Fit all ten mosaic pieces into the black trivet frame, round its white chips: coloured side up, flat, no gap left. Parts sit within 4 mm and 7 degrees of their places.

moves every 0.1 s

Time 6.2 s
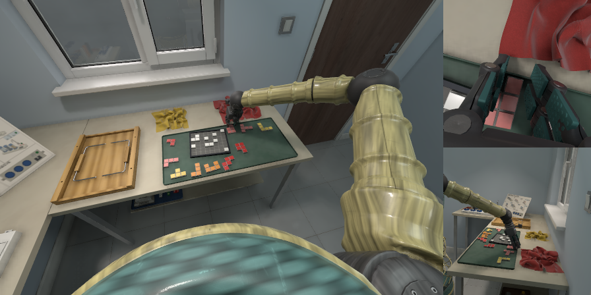C549 R515667447490591540597500524033e610565360

R499503500500500500481
hold
hold
hold
R500498499500500500490
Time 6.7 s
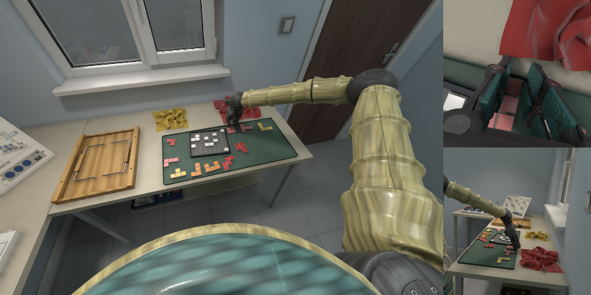C549 R515667447490591540597500524023e610565360

R500492499500500500490
R499486498500498500500
R495483492500492500500
R490484484500484500500e512494493
R485487475500475500500e515499492
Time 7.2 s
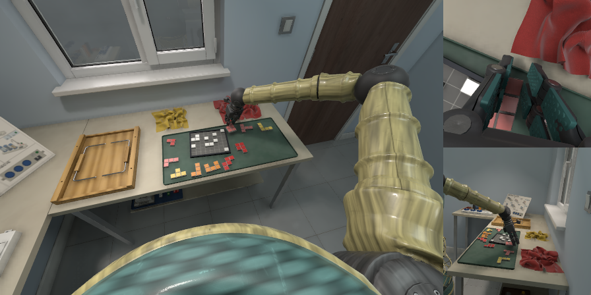C549 R512660442483591538591500541023e613562358

R481490468499468500500e515500492
R479494465499465500500e513501493
R479497464500464500500e510505495
R479500464500464500500e508506496
R479500463499463501500e503508499
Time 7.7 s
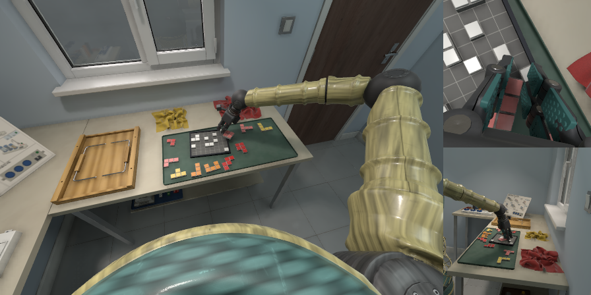C549 R501658423464591520548499588023e619563355

R479502463499463500500e500511501
R479502464499464500500e497514503
R481503467499467500500e495513504
R484502473499472500500e493512505
R490503482499482500500e494509504
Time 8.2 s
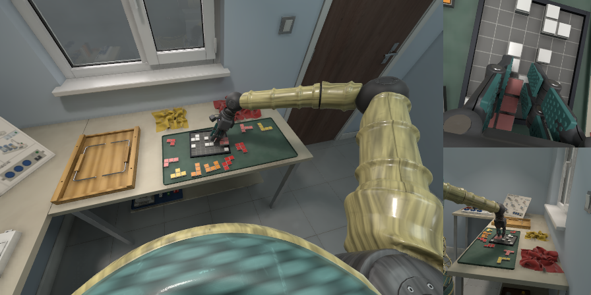C549 R491659406459591496490500600023e617569356

R495502492500492500500e497504502
R498504497e498501501
R500505499
R500504500500500500500
hold
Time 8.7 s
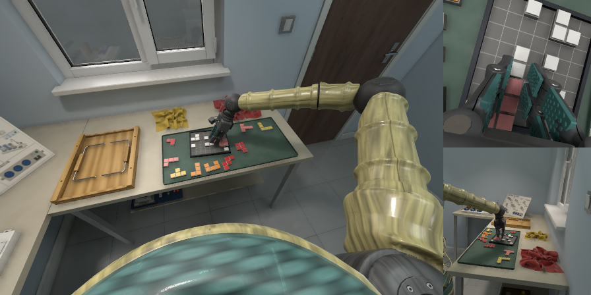C549 R491660405459591495487500599023e616569357

hold
hold
R500501499500501500500
R499502500
R499504500500501500500
R499505500
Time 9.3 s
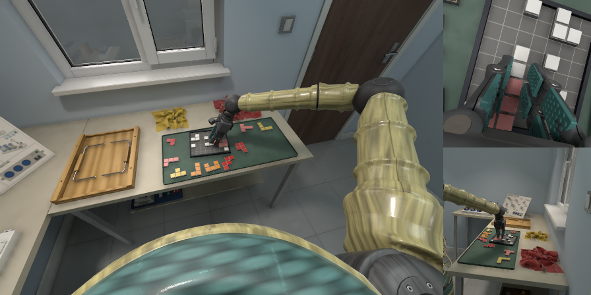C549 R491662405459591495488500599023e616570357

R500504500
R500502500
hold
hold
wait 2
R500499499500500500510
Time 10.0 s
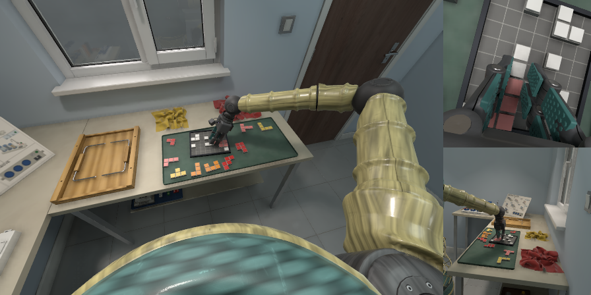C549 R491663405459591495488500599023e616570357

R500499499500500500507
hold
R499500500
R499499500
R500495500
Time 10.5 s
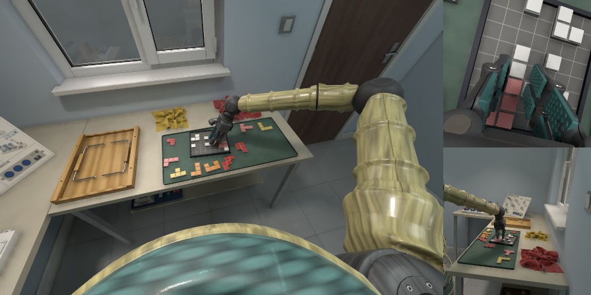C549 R491662405459591495488500599030e616570357

R501492494500499500500
R501492485500497499500e507496496
R503494473500495499517e511498494
R504495462500493499500e514496492
R505497455500491499525e513496492
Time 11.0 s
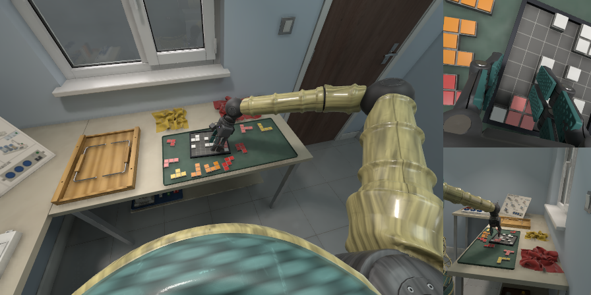C549 R492660392461592492480500598051e620569355

R505501453500491499500e512496492
R504501456500491499500e511497493
R504502460500492498500e508499495
R503502470500494499500
R502502484
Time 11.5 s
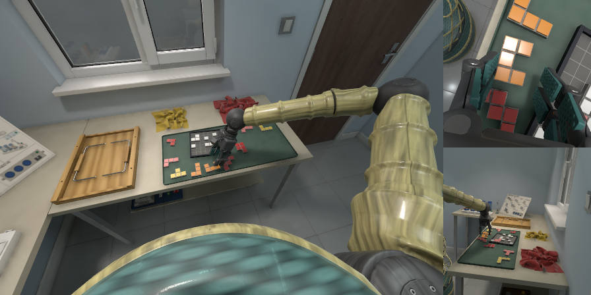C549 R494660372464592488467499594058e625567351

R500501494499499500500
hold
hold
hold
R497505498
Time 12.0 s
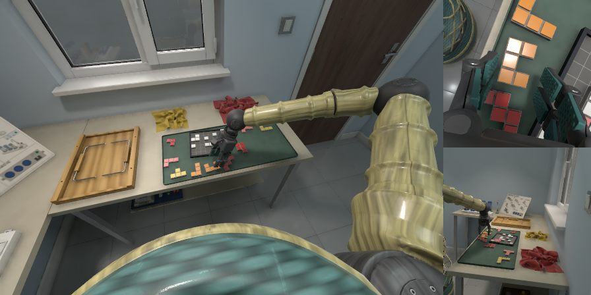C549 R494661371464592487466500594058e625567351

R494511497499499499500
R494513497
R496512498
R498508499
R499504500501500500481
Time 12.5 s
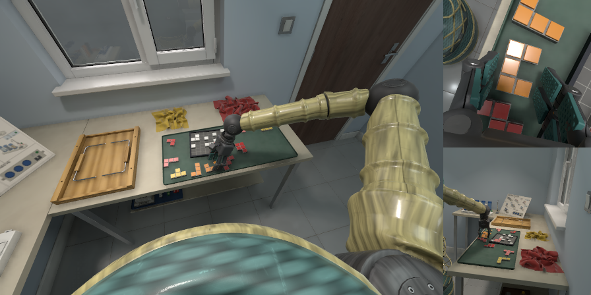C549 R492667370465592486465501594058e622569354

hold
hold
hold
R500499500500501500490
R500493500500501500490e503502498
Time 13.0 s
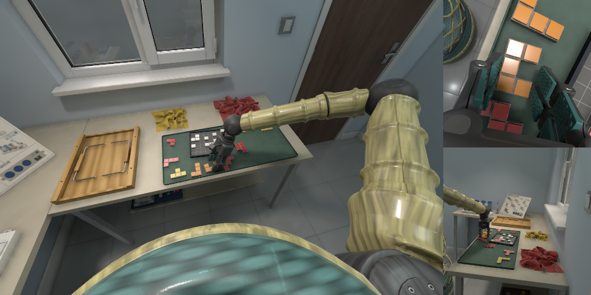C549 R492667370465593487466501594048e622569353

R499487501500502500500e502499498
R497484504500508500500
R494484509500515500500
R490487514500524500500
R488490518500532500500e492490504
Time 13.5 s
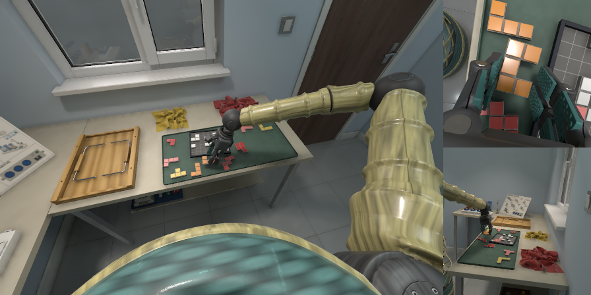C549 R489659375462593497494501600048e622565353

R487494520500535500500e489494506
R487497520501536501500e488496507
R488499520501536500500e484498509
R488498520501536500500e479500511
R488499520500536500500e477502512
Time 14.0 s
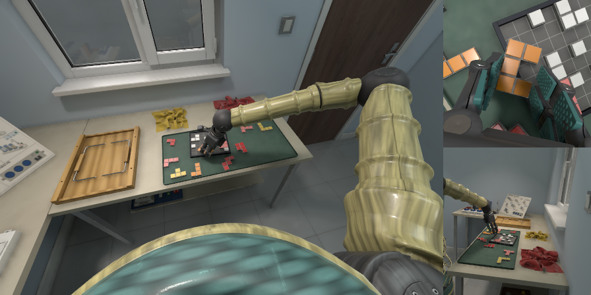C549 R483658386469593521558501582048e614563358

R487500520500536500500e475504513
R488500520501537500500e471505514
R488500520501537500500e469505514
R488499519501536500500e466505514
R488500519501535500500e464504513
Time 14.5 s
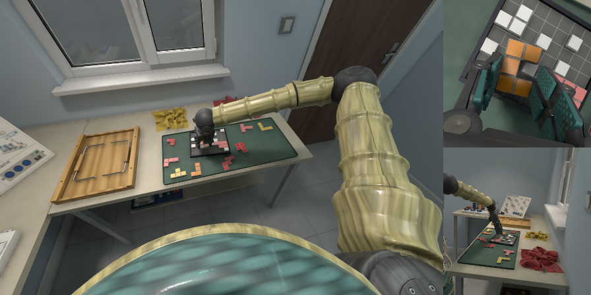C549 R477657397489592536596501527048e598565365

R488500519500536500500e460505513
R488500519500537500500e460506512
R488499519500536499500e459505511
R488500518500535499500e460506509
R488500518501536500500e463506507
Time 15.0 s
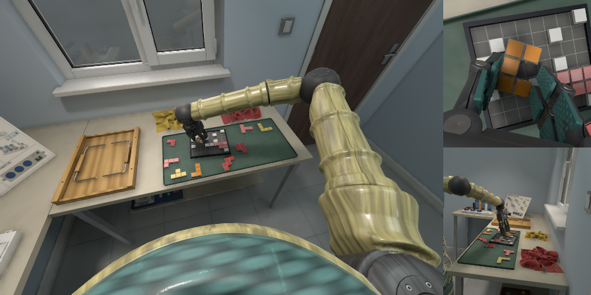C549 R470658408515593535592500461048e578568371

R488500518501536500500e462509506
R488499519500536500500e462509505
R488501518500536500500e463513504
R488501518501535500500e465514503
R488502518501535500500e466512502
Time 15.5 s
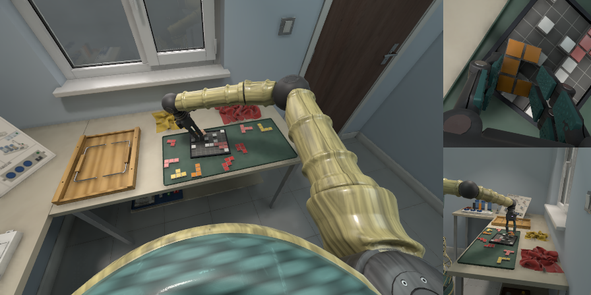C549 R464660418534593517546500411048e558575374

R489503515501531500500e470511500
R491502513500526500500e474511500
R495501508500517500500e483507500
R498503503501508500500
R499502501
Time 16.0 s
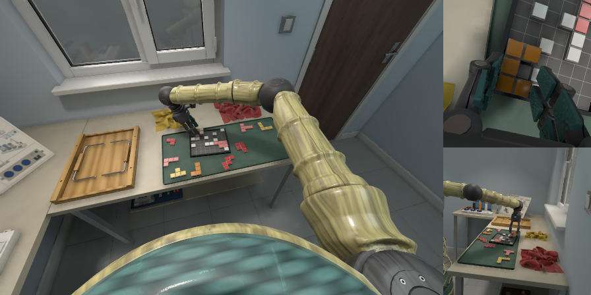C549 R461659423538592505513500401048e547578374

R500504500
R500504500
hold
hold
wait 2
R499501500
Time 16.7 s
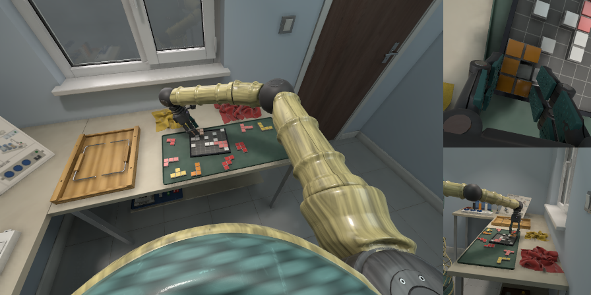C549 R461660423538592506514500401048e547578374

R499502500
R499504500
R500505500
R500505499
R500503500
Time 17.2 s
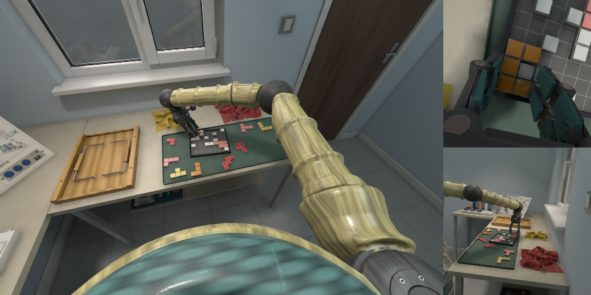C549 R461663423538592505514500401048e546579373

hold
hold
hold
R500500499500500500510
R500500499500500500507
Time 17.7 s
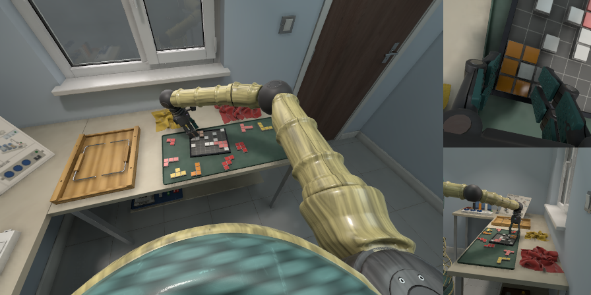C549 R461663423538593505514500401059e546580374

hold
hold
R500497500
R500494500500499500500
R499492495500495500500e505496500
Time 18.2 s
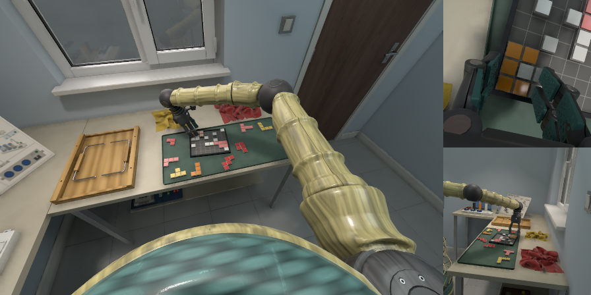C549 R461662423538592506515500401055e546579374

R497492485500489500500e510494500
R494493475500480500497e513491502
R492494464500472500500e515489501
R491495459500467500490e516489501
R490496457500465500500e514486499
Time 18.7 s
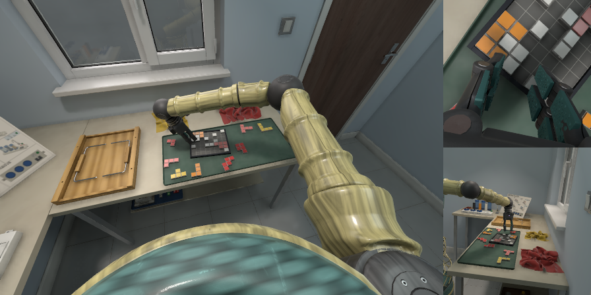C549 R457660406530592523559501419044e553576374

R490499456500465500493e512489500
R490500456499465499500e512492499
R490498457499465500497e508489499
R490502455499465500500e508493499
R490499457500466500500e508492500
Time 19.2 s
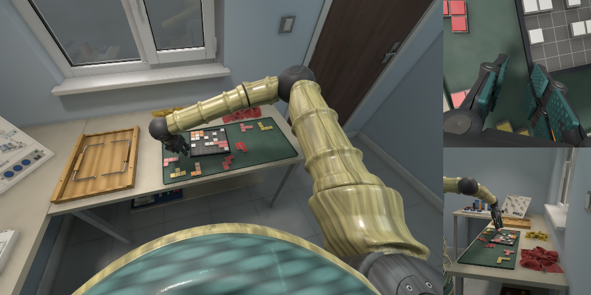C549 R451658382510592537596500473033e559568373

R490502456499465499500e508496500
R490502458499467500500e504496499
R492503462500471500500e503497499
R494500473500478500500e504495500
R496502484499488500500e502501500
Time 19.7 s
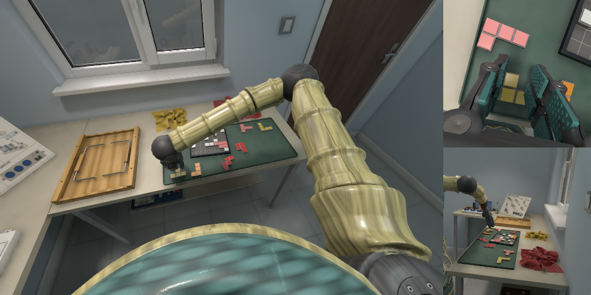C549 R447660363490592538597500525033e561567373

R498501494499495500500
hold
hold
hold
hold
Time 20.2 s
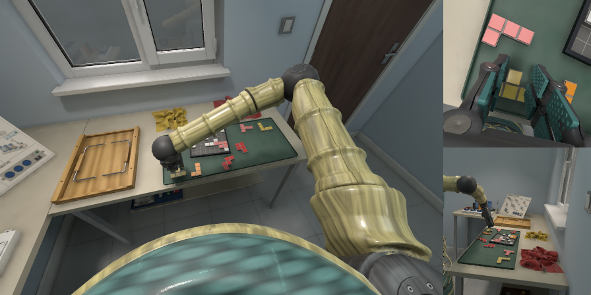C549 R447660362490592537596500527033e561567373

R498507504500501500500
R498513507500501501500
R498514507
R499512505
R499508502
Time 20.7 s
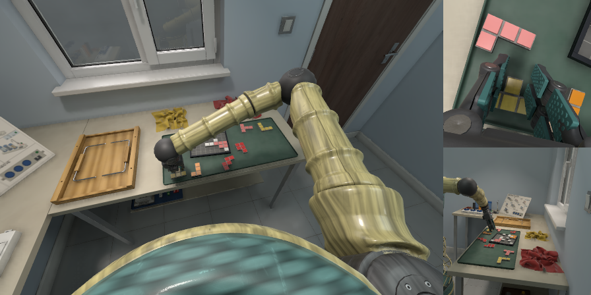C549 R446666364489592537596501527033e560570373

R499505500500500500481
hold
hold
hold
R500499500500500500490
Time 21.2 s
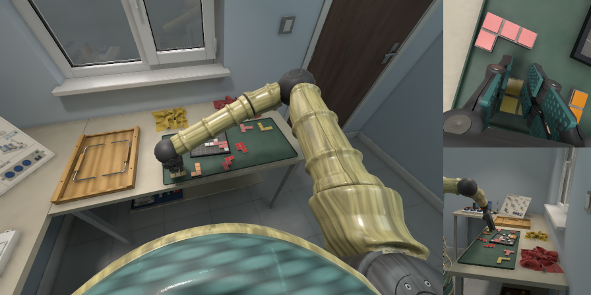C549 R446667365489592537596501526023e560570373

R500493500500500500490e503497500
R502486501e504495499
R511483508500501500500e514491498
R522484517500502500500e527488497
R535486527500503500500e541488495
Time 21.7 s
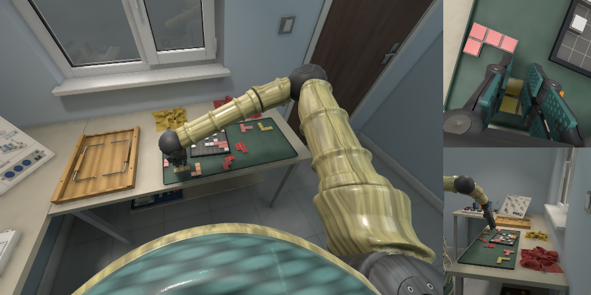C549 R453660370490592537597501525023e567567373

R545490535500504499500e548490492
R549494538500504499500e552493489
R550497539500504500500e551496487
R550500539500504500500e549497486
R549502538500504499500e543499486
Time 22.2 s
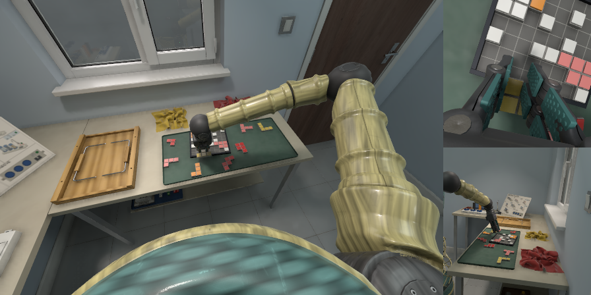C549 R479658390493593537598501518023e594563366

R545503534500503499500e538501486
R537502529501503500500e532500487
R524502519
R510501508
R502503502500500499500
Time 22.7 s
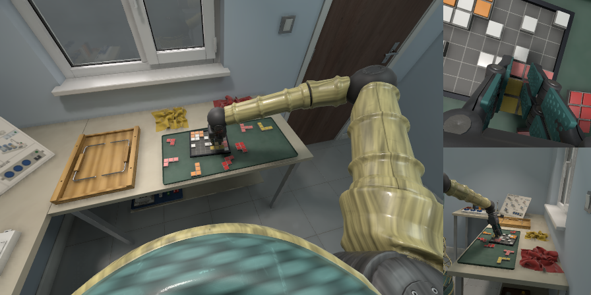C549 R493659401494592538599500514023e608563361

R500505500
R500504500
hold
R499500499
hold
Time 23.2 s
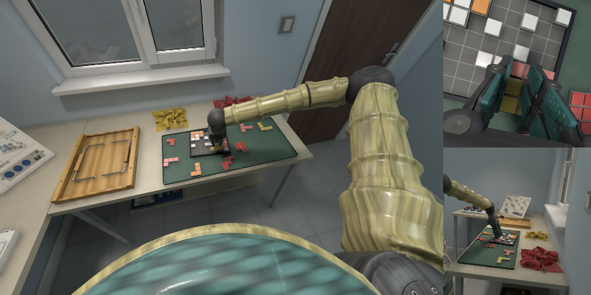C549 R493660401494592538599500514023e607564361

hold
hold
R500501501500501500500
R499503501499502501500
R499504501
R500504501500500500500
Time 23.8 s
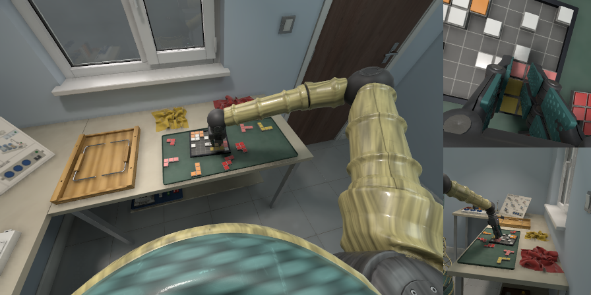C549 R493662401494593537599501513023e607564361

R500503500
R499502499
R499501499
hold
hold
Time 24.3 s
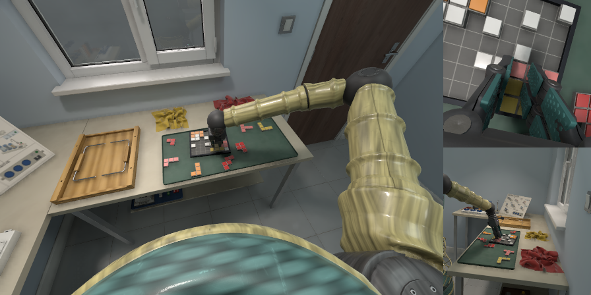C549 R493663401495593538599501513023e606565362

R500500500500500500510
R500500500500500500507
hold
hold
R500499500
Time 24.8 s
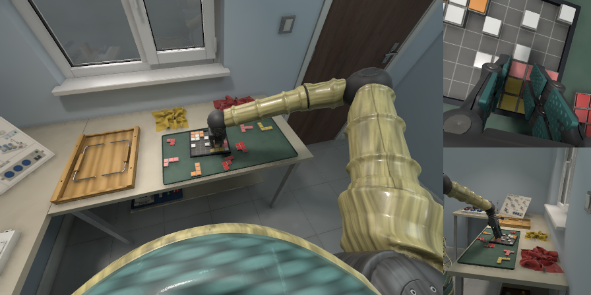C549 R493663401495593537599501513030e606565362

R499496499
R498493497
R493491489500499500500e497498501
R487492478500499500503e493499503
R479494464500498500503e485499506
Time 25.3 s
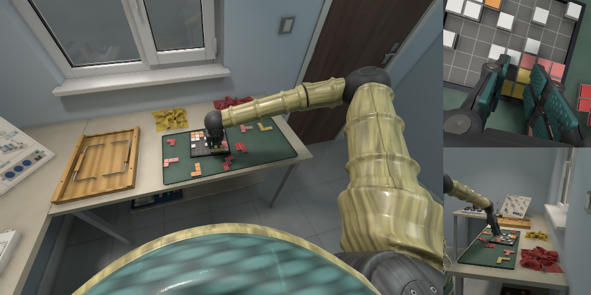C549 R489660395494593537599501514030e605564362

R473496453500497500500e480499508
R470498448500496499500e472499511
R470500449500497499500e469501512
R472502454500497500500e470503511
R478504461500497500500e472506508
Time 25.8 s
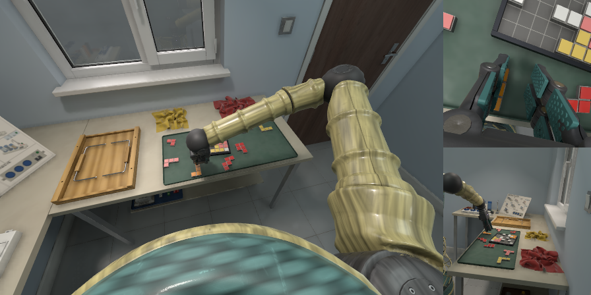C549 R476660371493592538598500520033e591565368

R486502475
R494502488
R498500496
hold
hold
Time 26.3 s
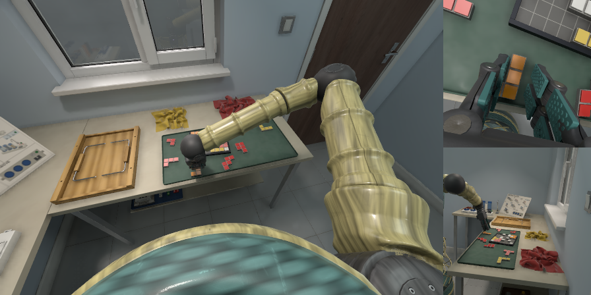C549 R471660364492592537598500521033e586565369

R499506504
R498513507
R498515507
R498512505500500501500
R499508502
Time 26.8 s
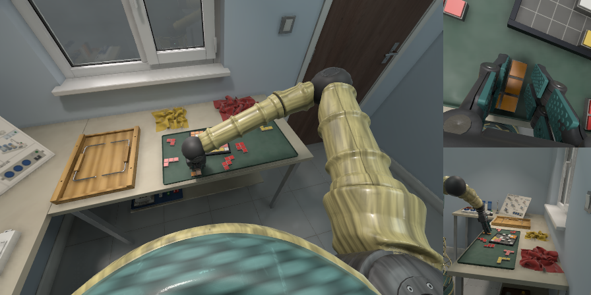C549 R471666367491592537598501521033e585568369

R499504500
R499502500
hold
R500500499500500500481
Re502503500
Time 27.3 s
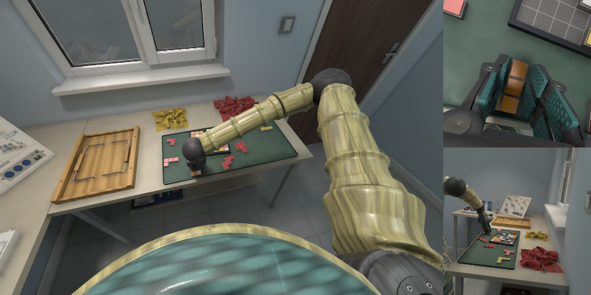C549 R471667366491592537598501521025e584569370

hold
hold
R500498500500500500490
R500493501500500500490
R501486502
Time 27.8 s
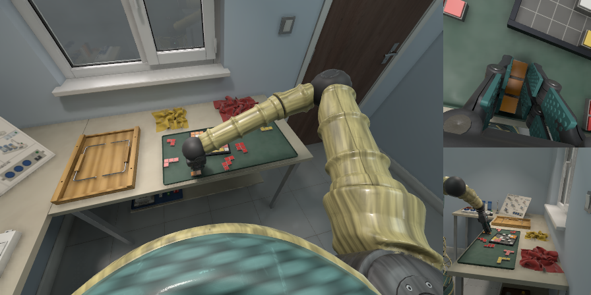C549 R471665367491592537598501521023e585569369

R506483510
R512484520e519489494
R519487533500501500500e526492491
R525490542500502500500e528493490
R528494546500502499500e528495490
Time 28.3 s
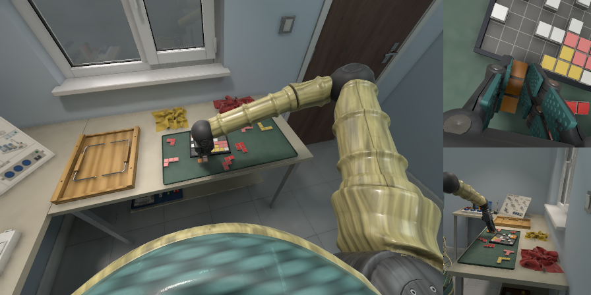C549 R480659382492593537598501519023e596565366

R527496547500502499500e527496490
R528500547e524500490
R527499547501502500500e522500491
R527500547501502500500
R527503545501502500500
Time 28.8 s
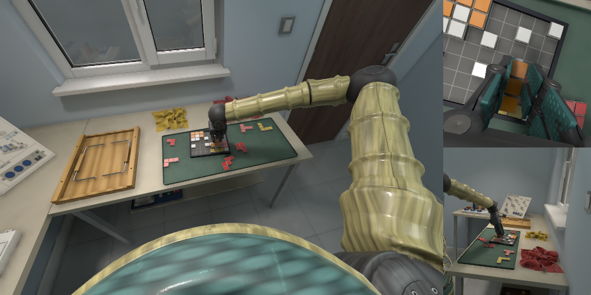C549 R495658408494593537599500516023e608563361

R524503541
R521502535500501500500e509504496
R513502522
R506502510501501499500
R501503502
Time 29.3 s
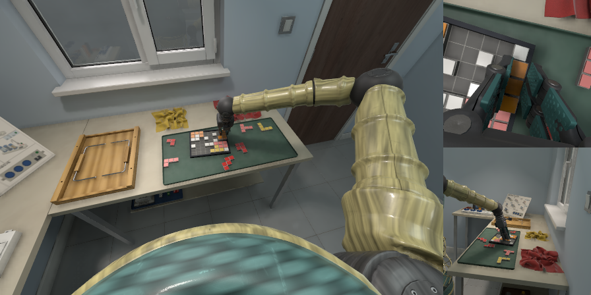C549 R503660421495592538599500514023e611564359

R499504500
hold
hold
R499500499
hold
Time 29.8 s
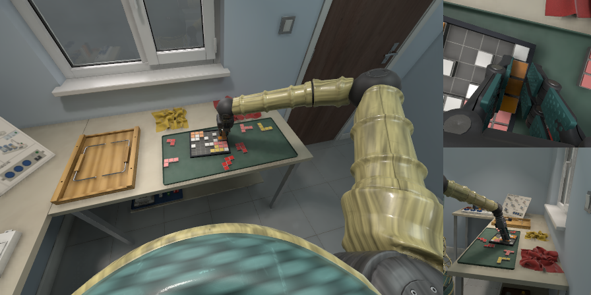C549 R503661421495592538599500514023e611565359

hold
hold
R499501500499500501500
R499502501499500502500
R499505501
R500508500
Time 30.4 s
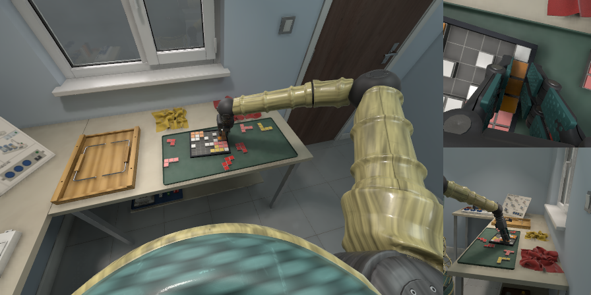C549 R503662422493593537599502514023e611566359

R500508499
R500505499
R499502499
hold
hold
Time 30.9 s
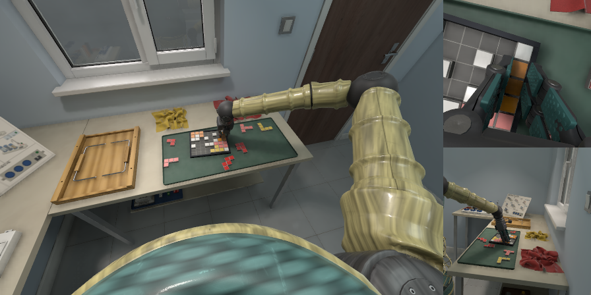C549 R503665421493593537599501514023e611567360

hold
R500500500500500500510
R500500500500500500507
hold
hold
R500496500
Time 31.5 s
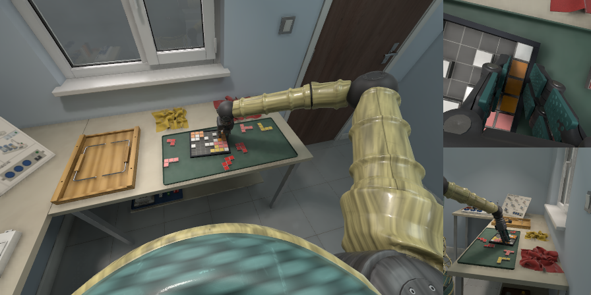C549 R503665422493593537599501514030e611567360

R500491499e504499498
R505488495500499500503
R514489489500498499500
R526491482500496499524
R536495474500494500500
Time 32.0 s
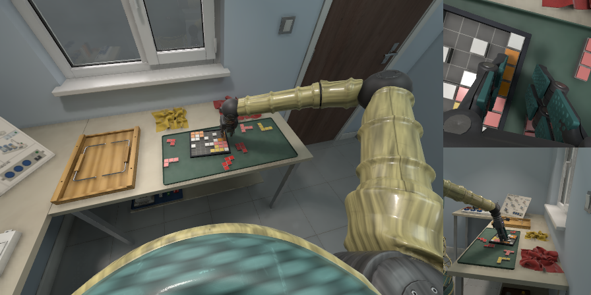C549 R507660418493593537599501516036e618564355

R540499471500493500513e545501471
R538501472500494499500e542504471
R528503479500495499500
R514503489
R504501496
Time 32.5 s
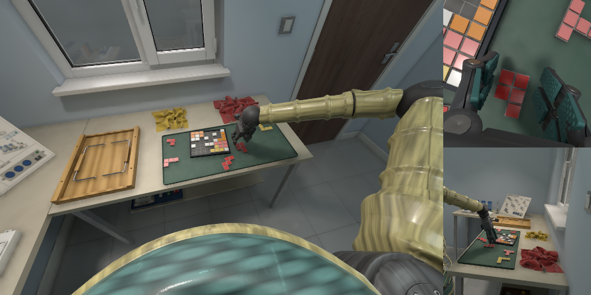C549 R525660405489592537596500527058e636565343

hold
R500500500
hold
hold
R498506503
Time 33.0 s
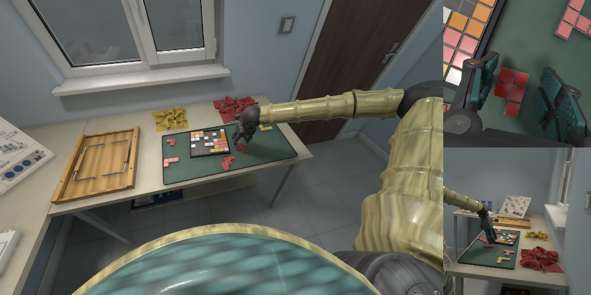C549 R526661405490592537596500527058e636565342

R497512506500500501500
R497514506
R498512504
R499508501
R499504500500500500481
